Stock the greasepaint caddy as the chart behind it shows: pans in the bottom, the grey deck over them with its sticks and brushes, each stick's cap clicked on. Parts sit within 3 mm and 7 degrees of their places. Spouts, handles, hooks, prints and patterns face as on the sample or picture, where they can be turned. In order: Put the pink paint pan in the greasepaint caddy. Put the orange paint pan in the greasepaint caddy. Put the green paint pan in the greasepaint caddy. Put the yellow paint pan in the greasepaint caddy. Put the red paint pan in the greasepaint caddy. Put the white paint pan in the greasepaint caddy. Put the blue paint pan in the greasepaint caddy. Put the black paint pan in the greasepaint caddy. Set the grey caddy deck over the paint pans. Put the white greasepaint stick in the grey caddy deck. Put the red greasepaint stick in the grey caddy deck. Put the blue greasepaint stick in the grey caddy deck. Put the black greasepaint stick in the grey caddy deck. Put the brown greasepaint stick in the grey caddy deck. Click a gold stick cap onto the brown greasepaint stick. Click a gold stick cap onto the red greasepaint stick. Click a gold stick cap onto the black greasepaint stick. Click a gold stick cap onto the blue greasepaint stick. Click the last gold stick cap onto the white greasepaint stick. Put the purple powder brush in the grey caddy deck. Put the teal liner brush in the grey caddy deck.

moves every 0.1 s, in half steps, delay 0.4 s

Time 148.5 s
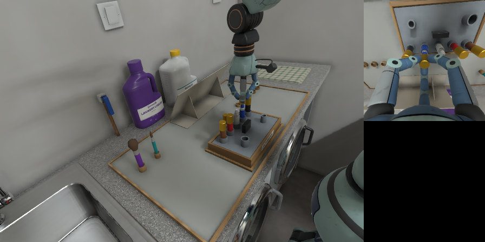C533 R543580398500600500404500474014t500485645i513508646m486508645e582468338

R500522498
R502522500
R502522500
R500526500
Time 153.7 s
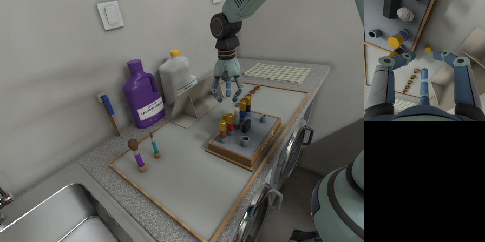C533 R532584412500600500437500578042t500471647i525515646m475514646e572474351

R497522505500536500500
R497524503500536500500
R497526503500536500500
R499526502502534500500
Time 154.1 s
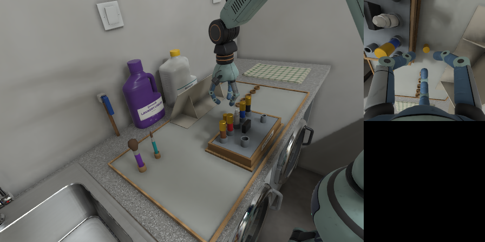C533 R531589414500600500461501592042t500471647i525515646m475514646e570476354

R499528502502534500500
R499528502500532500500
R500526502500524500500
R500522500500516502500
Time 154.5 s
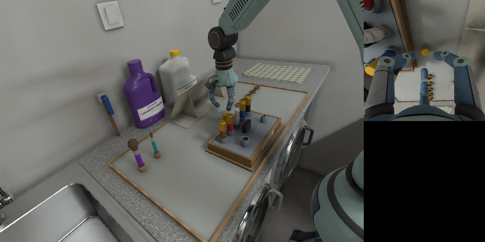C533 R531594414500600500484500599042t500471647i525515646m475514646e568479357

R500514500
R500506500500502500500
hold
hold
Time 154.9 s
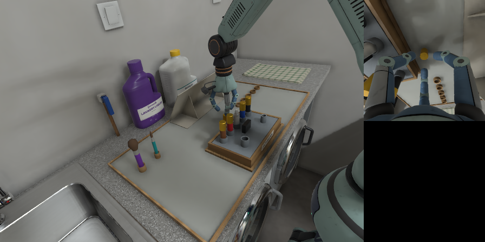C533 R530600415500600500503500600042t500471647i525515646m475514646e567481359

hold
R500514500t500506499i497498500m504498500
R502530500
R502538500t500505500i497498501m504498500
R500536500t500504500i497498500m504498500
